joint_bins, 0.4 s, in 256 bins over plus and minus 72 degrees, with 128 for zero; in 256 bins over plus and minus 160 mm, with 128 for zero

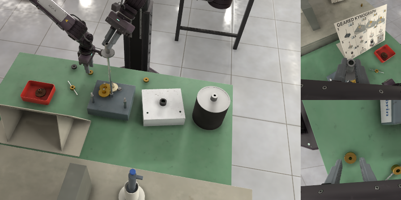R joints 71 43 -116 109 -56 -26 -113, 331 -166 806, 0 0 -100, 100 -8 0, 38. L joints 94 42 -84 125 -62 -27 -48, 498 3 1160, 60 -43 -68, -58 -82 0, 17. Torso joints 816. Base. Camera 1376 309 2025, -59 -8 -80, -18 98 4

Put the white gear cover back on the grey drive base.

128 128 128 128 128 128 128 88 126 128 127 128 129 126 127 0 128 128 128 128
